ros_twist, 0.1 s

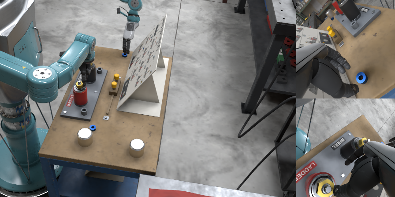R 384 -30 116, 5 -31 -95, -13 94 -31, 35, tips 14 16 124, 15 87 125, 7 43 74. L 506 315 51, 0 0 -100, 0 100 0, 38, tips 15 -20 125, 22 -73 126, 5 -73 125. Base. Camera 728 -1095 1123, -4 71 -71, 99 14 8

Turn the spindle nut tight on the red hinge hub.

right_twist: {linear: {x: 0.028, y: -0.029, z: 0.005}, angular: {x: 0.00, y: 0.00, z: 0.00}}
right_gripper: {position: 0.046}
right_thumb: {thumb_x: 0.005, thumb_y: -0.025, thumb_z: -0.008}
right_index: {index_x: 0.000, index_y: 0.000, index_z: 0.000}
right_middle: {middle_x: 0.000, middle_y: 0.000, middle_z: 0.000}
left_twist: {linear: {x: 0.000, y: 0.000, z: 0.000}, angular: {x: 0.00, y: 0.00, z: 0.00}}
left_gripper: {position: 0.039}
left_thumb: {thumb_x: 0.000, thumb_y: 0.000, thumb_z: 0.000}
left_index: {index_x: 0.000, index_y: 0.000, index_z: 0.000}
left_middle: {middle_x: 0.000, middle_y: 0.000, middle_z: 0.000}
cmd_vel: {linear: {x: 0.000, y: 0.000}, angular: {z: 0.00}}
